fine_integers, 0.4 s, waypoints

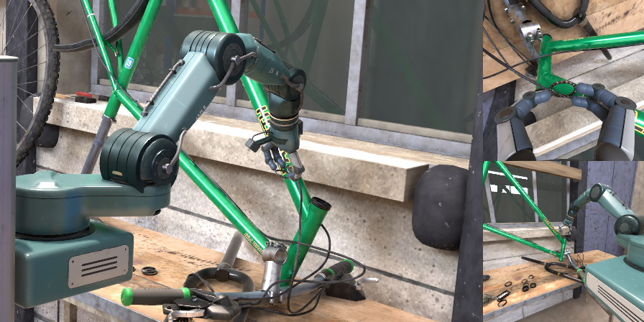R 661 4 278, 38 22 -90, 18 94 30, 29, tips 0 -24 109, 10 22 109, -10 17 108. Camera -670 -1009 604, 75 64 -18, 66 -75 6
66107,421,27780,3322,27359,3833,2872,0,-2371,10918,967,2223,10947,-967,1658,10840

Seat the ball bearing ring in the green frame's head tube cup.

70835,-5828,26432,3996,27209,4038,1359,0,-2067,10801,967,1668,10735,-967,1633,10846
